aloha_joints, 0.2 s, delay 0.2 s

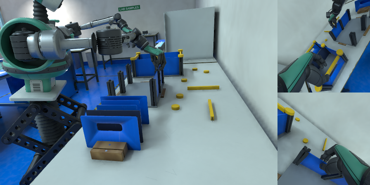R joints 96 8 -90 79 45 -92 94, 599 33 919, 7 -3 -100, 91 -40 8, 1, tips 14 38 125, 25 54 126, 6 55 126, -10 42 56, -22 42 51. L joints 136 83 -120 88 119 -70 -44, 501 431 1008, 0 -1 -100, -70 71 0, 26, tips 15 -26 124, 23 -67 126, 6 -67 125, -10 -40 66, -21 -39 59. Torso joints 217. Base. Camera 344 -993 1184, 11 93 -35, 98 -16 -10
[2.382, 1.452, -2.090, 1.529, 2.084, -1.225, -0.776, 0.27, 0.015, -0.026, 0.124, 0.023, -0.067, 0.126, 0.006, -0.067, 0.125, -0.010, -0.040, 0.066, -0.021, -0.039, 0.059, 1.669, 0.140, -1.576, 1.377, 0.791, -1.606, 1.644, 0.01, 0.014, 0.038, 0.125, 0.025, 0.054, 0.126, 0.006, 0.055, 0.126, -0.010, 0.042, 0.056, -0.022, 0.042, 0.051, 0.217, 0.000, 0.000, 0.000]

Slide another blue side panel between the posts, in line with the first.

[2.382, 1.452, -2.090, 1.529, 2.084, -1.225, -0.776, 0.27, 0.015, -0.027, 0.124, 0.023, -0.067, 0.126, 0.006, -0.067, 0.125, -0.010, -0.040, 0.067, -0.021, -0.038, 0.060, 1.671, 0.140, -1.575, 1.376, 0.792, -1.607, 1.642, 0.15, 0.014, 0.032, 0.125, 0.024, 0.061, 0.125, 0.006, 0.062, 0.126, -0.010, 0.041, 0.059, -0.022, 0.040, 0.053, 0.217, 0.000, 0.000, 0.000]
